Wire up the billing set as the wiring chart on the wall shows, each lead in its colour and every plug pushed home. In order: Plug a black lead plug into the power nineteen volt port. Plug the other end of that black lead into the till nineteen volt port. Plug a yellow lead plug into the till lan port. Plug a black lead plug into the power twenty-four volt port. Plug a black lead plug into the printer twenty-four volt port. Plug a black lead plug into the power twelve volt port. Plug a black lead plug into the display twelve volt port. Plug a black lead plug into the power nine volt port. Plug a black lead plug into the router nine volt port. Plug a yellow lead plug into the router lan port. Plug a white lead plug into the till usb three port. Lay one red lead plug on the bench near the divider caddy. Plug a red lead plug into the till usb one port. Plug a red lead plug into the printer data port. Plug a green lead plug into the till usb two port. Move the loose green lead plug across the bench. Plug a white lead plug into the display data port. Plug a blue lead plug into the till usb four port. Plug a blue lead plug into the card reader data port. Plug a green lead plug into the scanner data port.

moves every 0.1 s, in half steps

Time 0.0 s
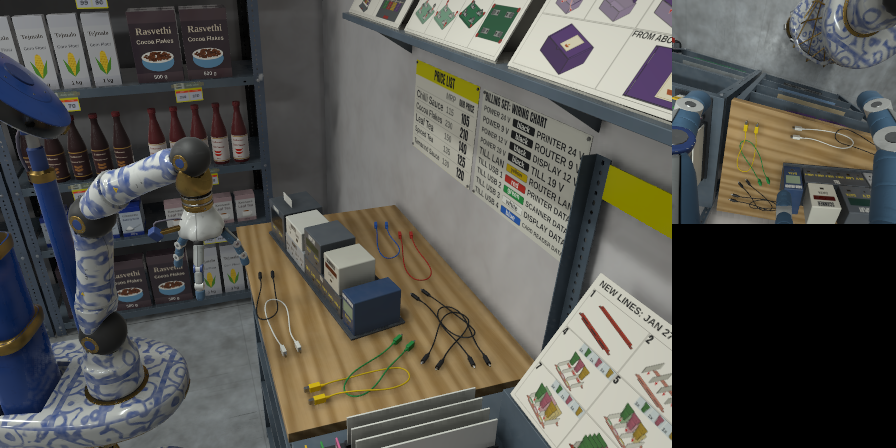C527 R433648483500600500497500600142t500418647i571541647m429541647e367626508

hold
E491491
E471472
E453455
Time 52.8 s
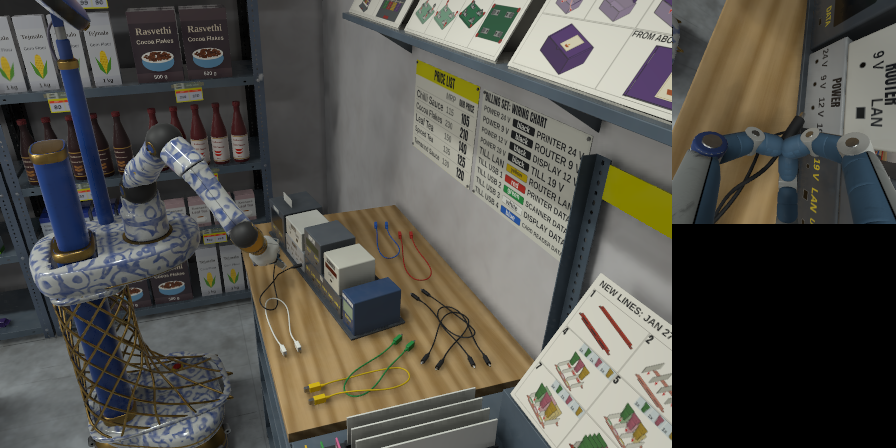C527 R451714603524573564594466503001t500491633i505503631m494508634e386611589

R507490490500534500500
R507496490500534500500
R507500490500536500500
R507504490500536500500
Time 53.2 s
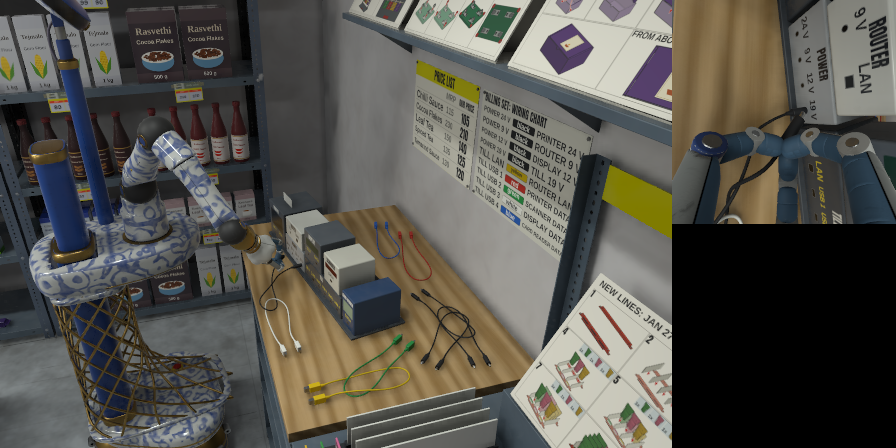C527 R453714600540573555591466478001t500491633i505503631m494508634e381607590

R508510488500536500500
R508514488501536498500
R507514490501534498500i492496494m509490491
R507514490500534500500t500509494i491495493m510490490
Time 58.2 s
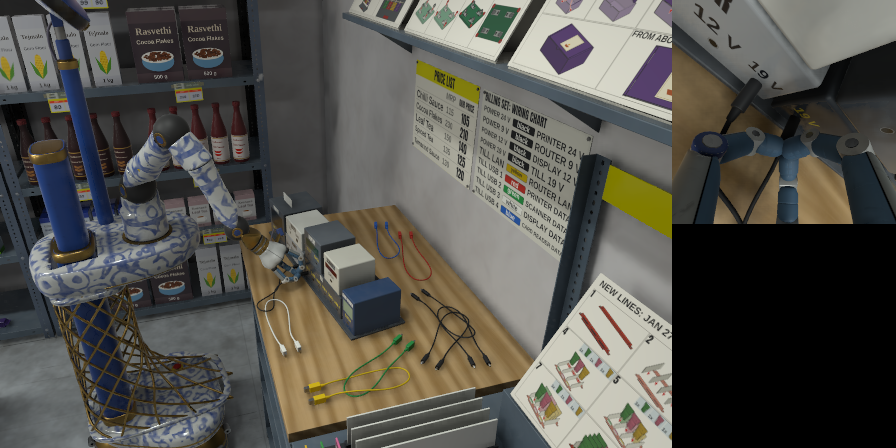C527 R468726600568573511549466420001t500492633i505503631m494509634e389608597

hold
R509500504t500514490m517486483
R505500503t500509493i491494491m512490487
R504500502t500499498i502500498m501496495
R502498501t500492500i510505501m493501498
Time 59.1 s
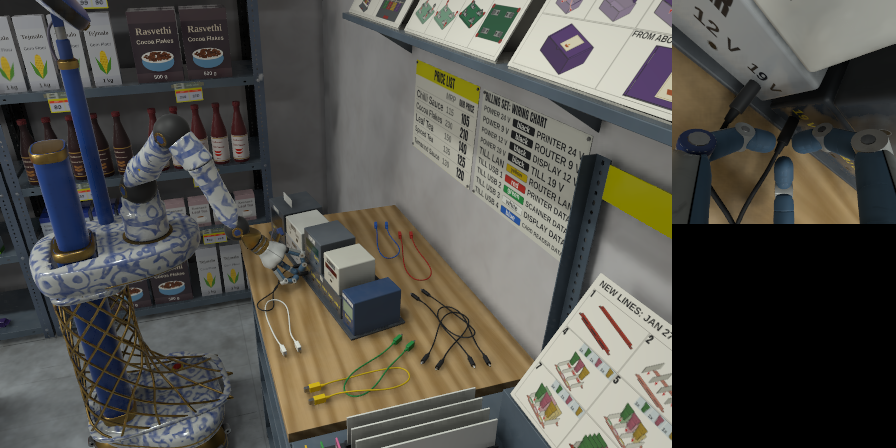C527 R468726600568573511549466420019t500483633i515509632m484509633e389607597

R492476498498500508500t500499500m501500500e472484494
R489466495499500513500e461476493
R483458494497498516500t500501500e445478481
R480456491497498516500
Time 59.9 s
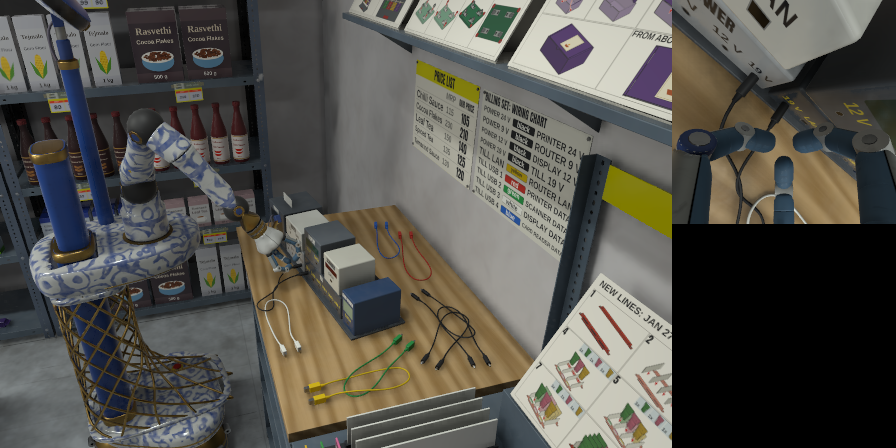C527 R464715598558581509554470421019t500483633i515509632m485509633e374602591

R489458495
R480416491e404498451
R474396486e396498459
R478398490e406500470
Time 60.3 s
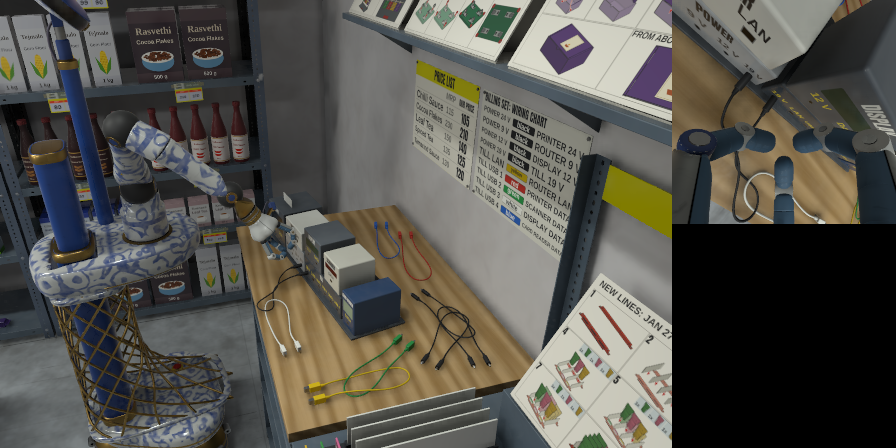C527 R461703597558581509554470421019t500483633i515509632m485509633e358601584

R480400491e418500482
R478400490e427500491
R480398491e438500496
R484398492e449500501
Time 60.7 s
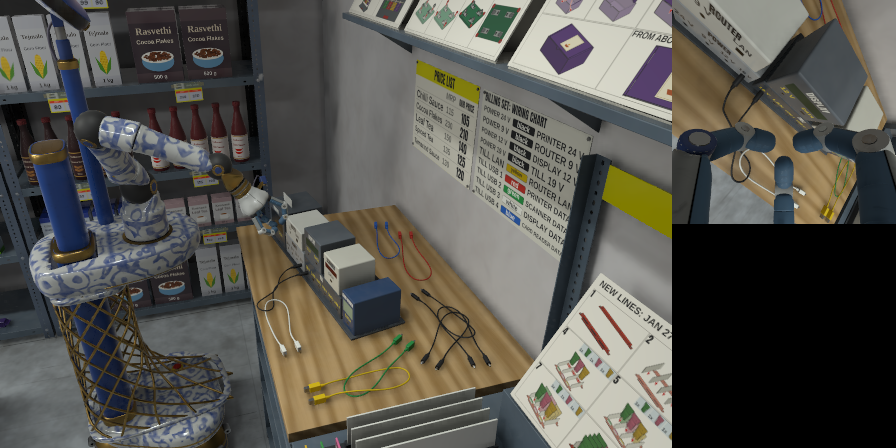C527 R455678594558581509554470421019t500483633i515509632m485509633e342601583

R491398496e465498504
R500398500e480496506
R508398506
R516398509e511502496
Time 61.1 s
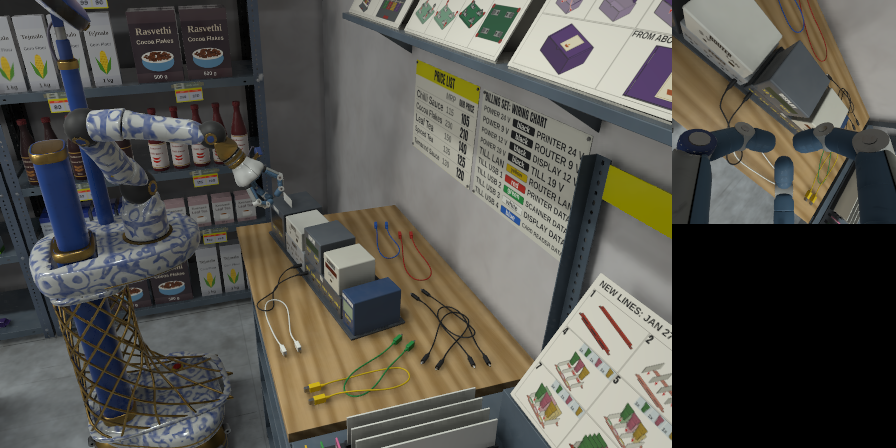C527 R455656594558581509554470421019t500483633i515509632m485509633e337599584

R520400509
R524400511
R525400514
R525400514e543496507
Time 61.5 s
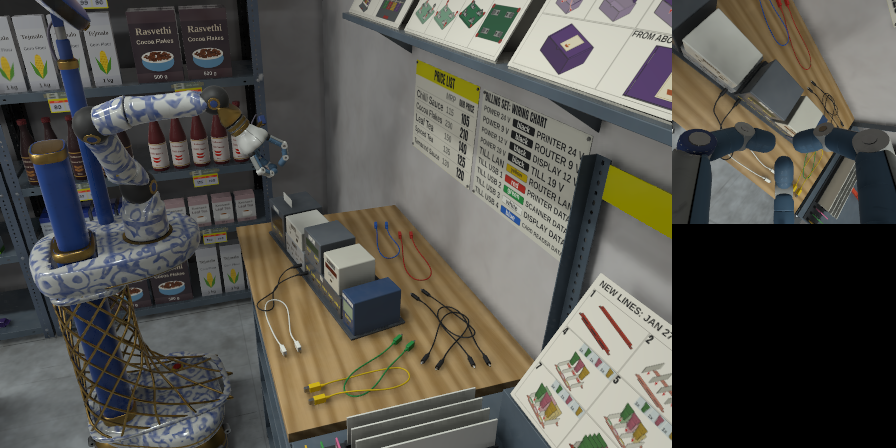C527 R459634596558581509554470421019t500483633i515509632m485509633e343598585

R523400513
R521408512
R514442509
R507480503
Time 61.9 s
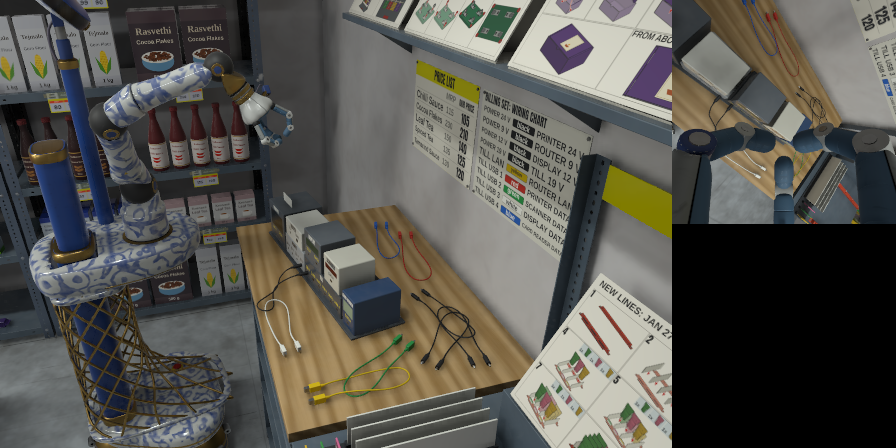C527 R463615598558581509554470421019t500483633i515509632m485509633e352597588

hold
hold
hold
B500499500
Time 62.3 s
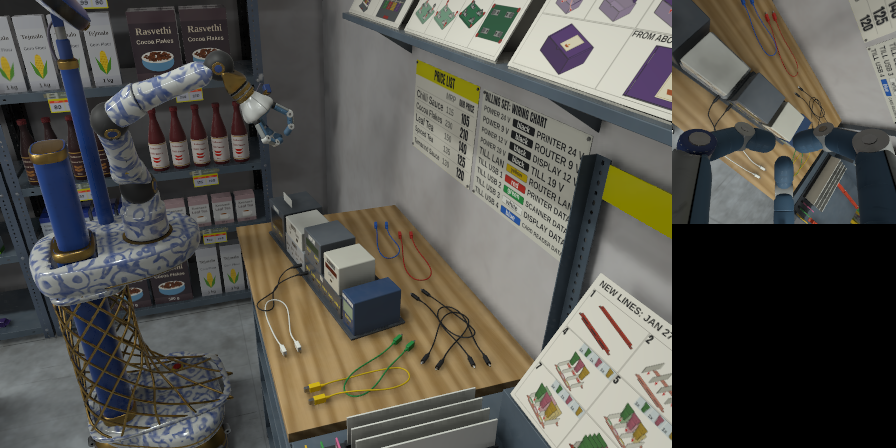C527 R463615598558581509554470421019t500483633i515509632m485509633e352597588

B500496500
B499493500
B499491500
B499488500
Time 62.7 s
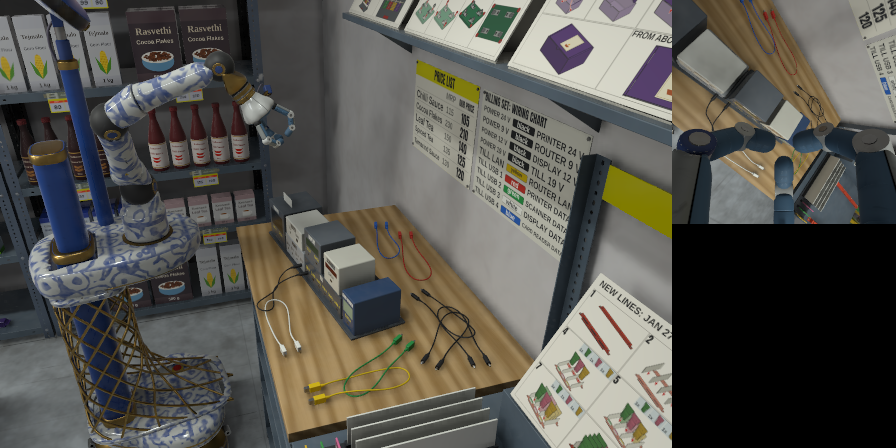C527 R464615596558581509554470421019t500483633i515509632m485509633e353597586

B499485500
R501500498 B499483500
B498480500
B498477500
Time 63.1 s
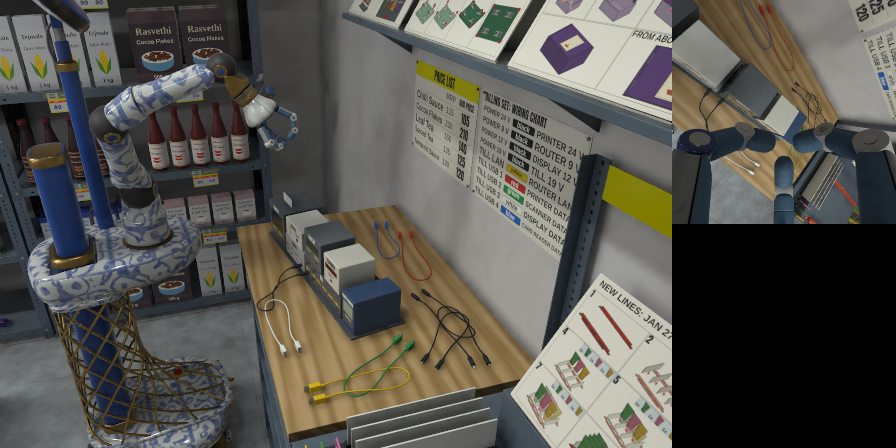C527 R467615589558581509554470421019t500483633i515509632m485509633e356597579

B498475500
B498473500
B497470500
B497468500
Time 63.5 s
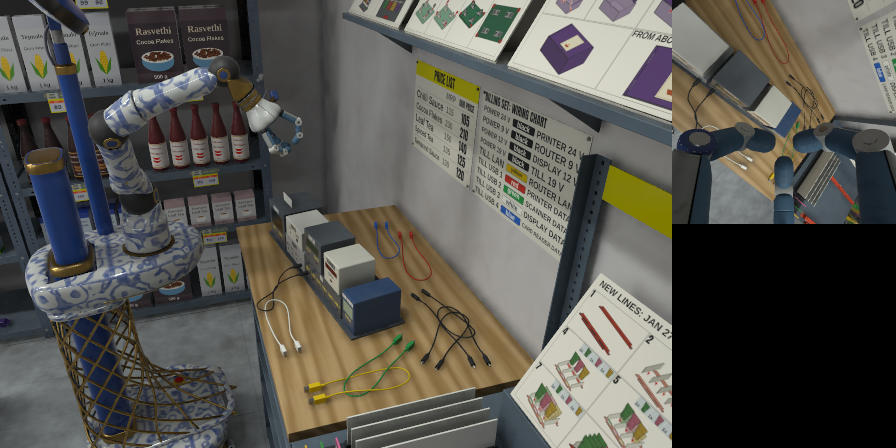C527 R470615579558581509554470421019t500483633i515509632m485509633e360597567

B497466501
B497464501
B497462500
B496460500
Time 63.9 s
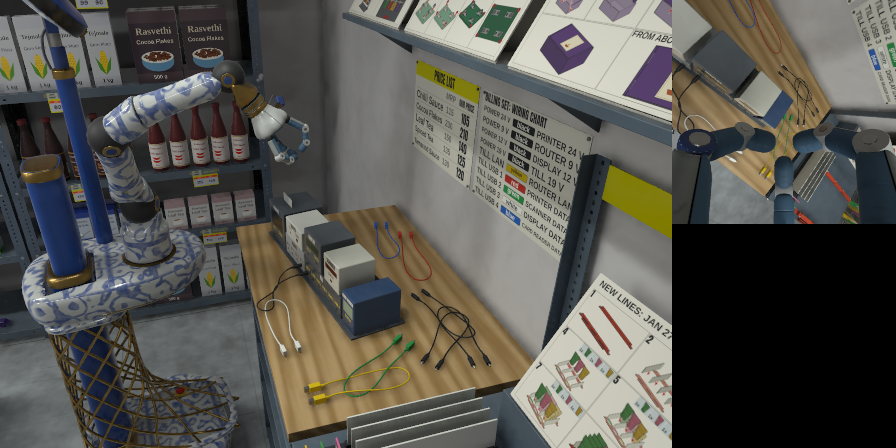C527 R475615565558581509554470421019t500483633i515509632m485509633e365597552

B496458500
B496456500
B496455500
B496453500
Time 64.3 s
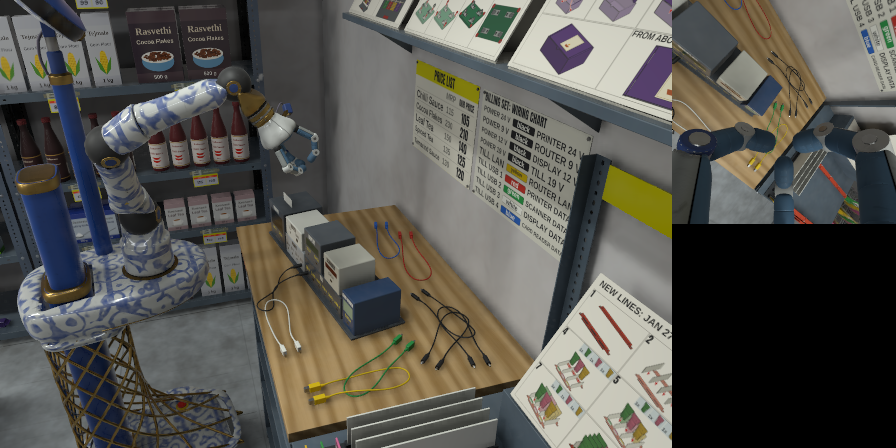C527 R483615544558581509554470421019t500483633i515509632m485509633e371597534

B496452500
B496451500
B496449500
B496449500
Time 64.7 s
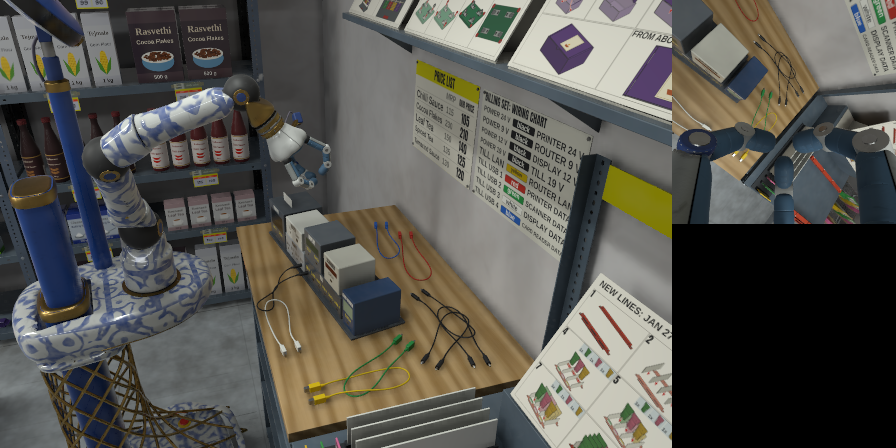C527 R490615524558581509554470421019t500483633i515509632m485509633e379597514

B496449501
B496448501
B495447500
B495447500
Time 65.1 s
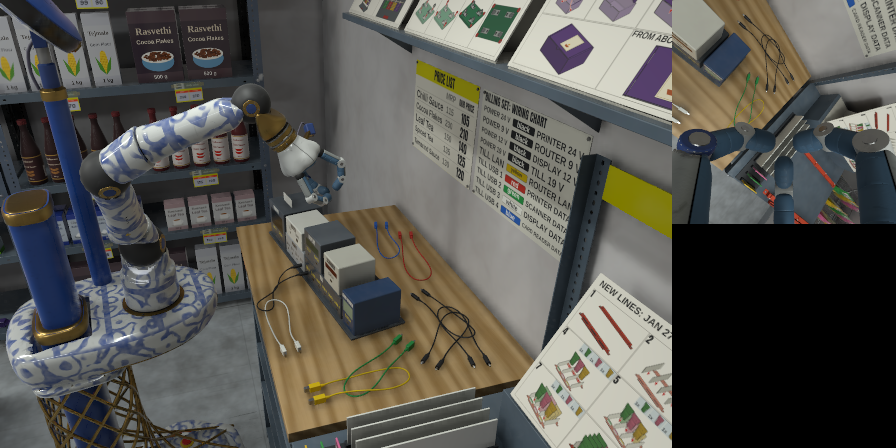C527 R497615505558581509554470421019t500483633i515509632m485509633e387597492

B495447500
B495447500
B496447500
B496447500
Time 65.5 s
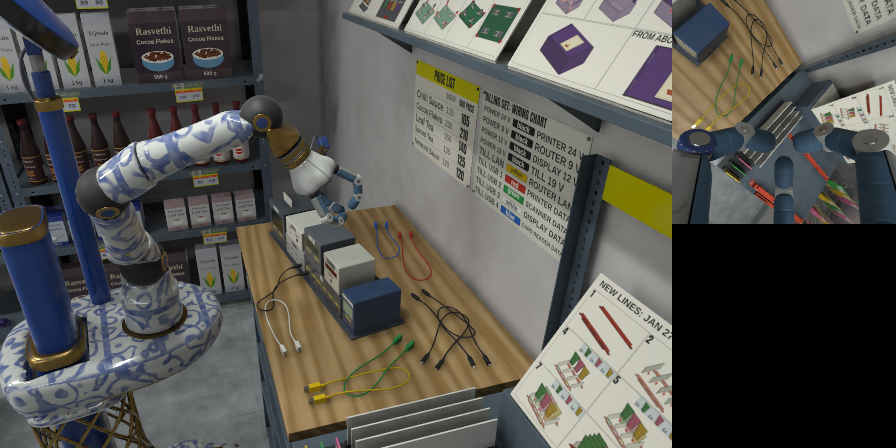C527 R505615480558581509554470421019t500483633i515509632m485509633e395597470

B496448500
B495448501
B495448501
B496450500
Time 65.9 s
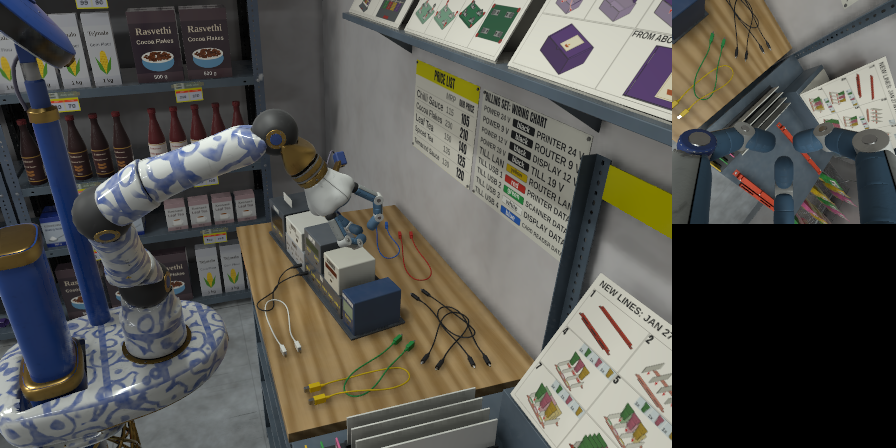C527 R513615458558581509554470421019t500483633i515509632m485509633e402597448

B496450500
B496452500
B496453500
B496454500
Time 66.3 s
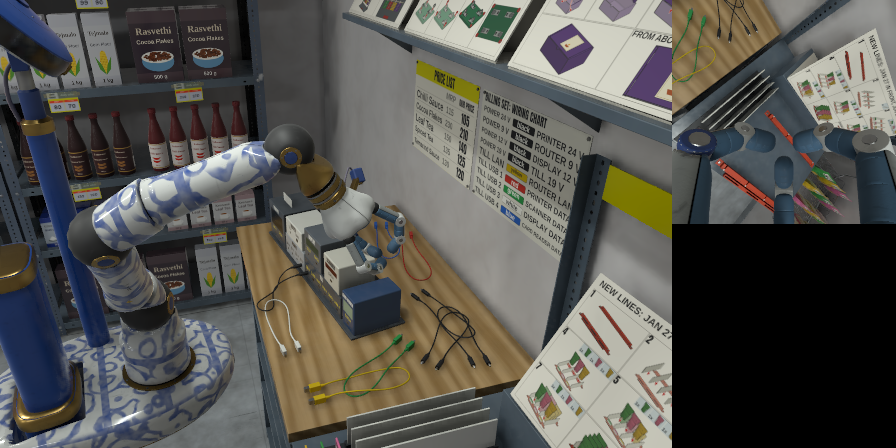C527 R521615438558581509554470421019t500483633i515509632m485509633e410597428

B496456500
B496457500
B497459500
B497461500
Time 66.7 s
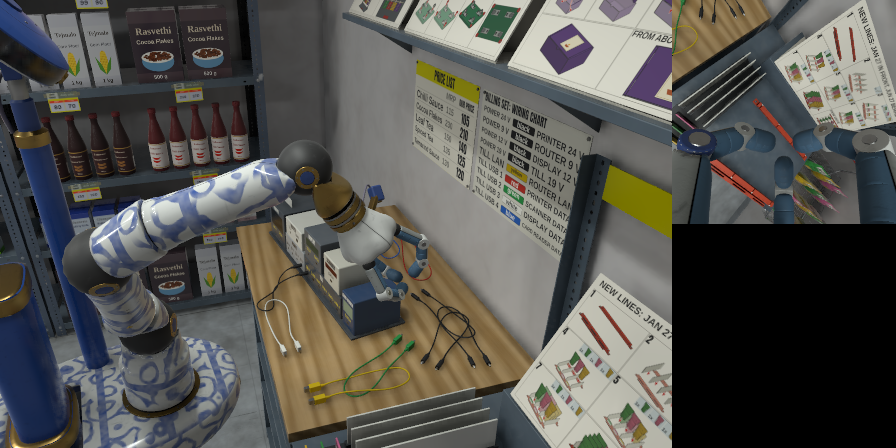C527 R527615420558581509554470421019t500483633i515509632m485509633e416597410

B497462501
B497465501
B497467500
B497469500
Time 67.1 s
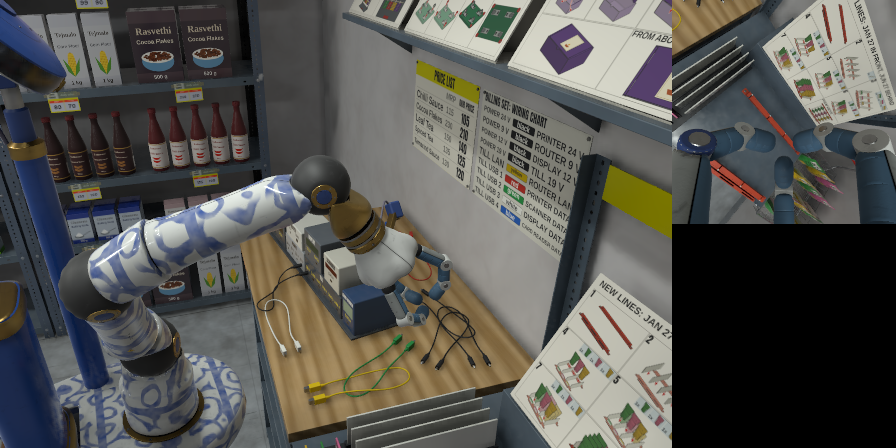C527 R533615405558581509554470422019t500483633i515509632m485509633e422597395

B497472500
B498474500
B498476500
B498478500
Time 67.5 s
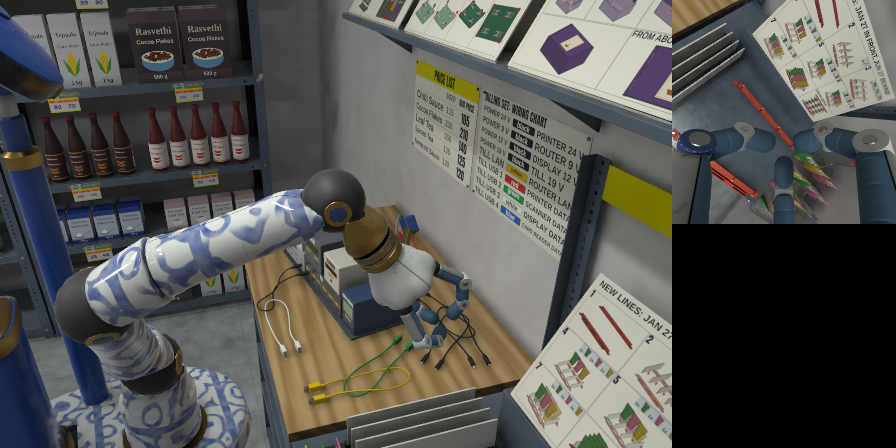C527 R536615396558581509554470421019t500483633i515509632m485509633e426597384

B498482500
B499484500
B499487500
B499489500
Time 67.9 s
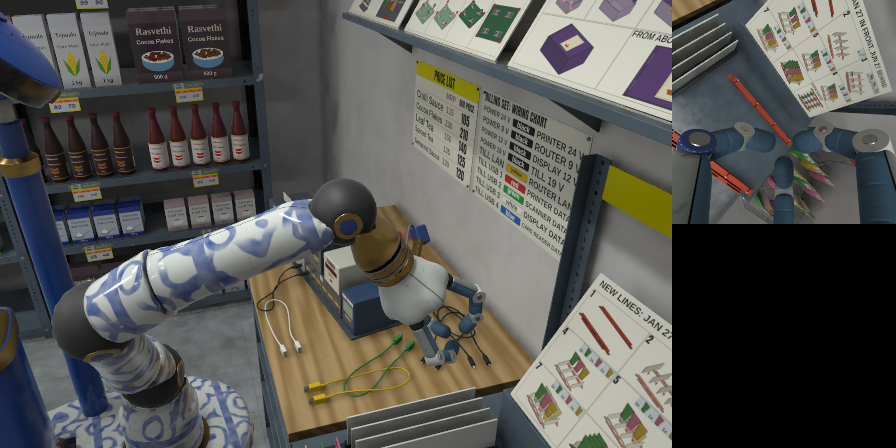C527 R539615388558581509554470422019t500483633i515509632m485509633e428597377

B499492500
B500495500
hold
hold
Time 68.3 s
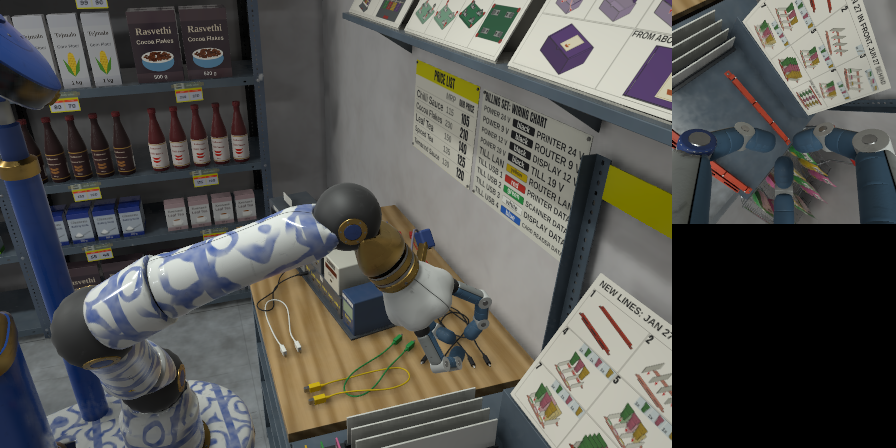C527 R540615385558581509554470421019t500483633i515509632m485509633e429597375

hold
hold
hold
hold
R500506500e500506500
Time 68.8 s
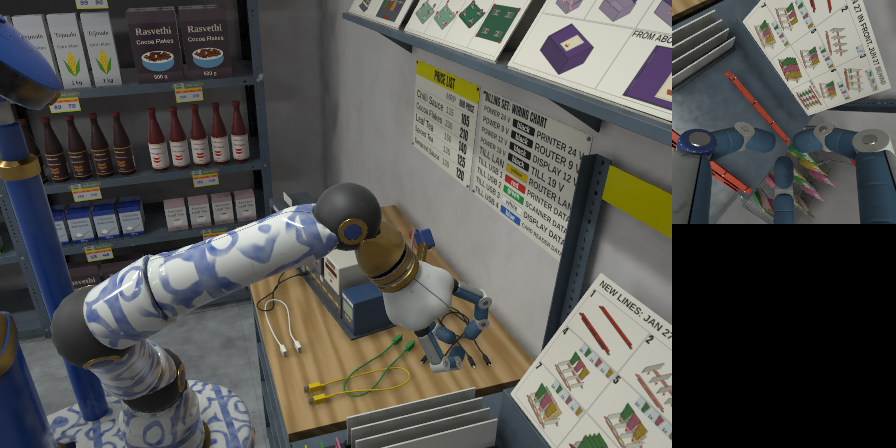C527 R540615385558581509554470421019t500483633i515509632m485509633e429597375

R500516500e500516500
R500526500e500526500
R500534500e500534500
R500540500e498540499
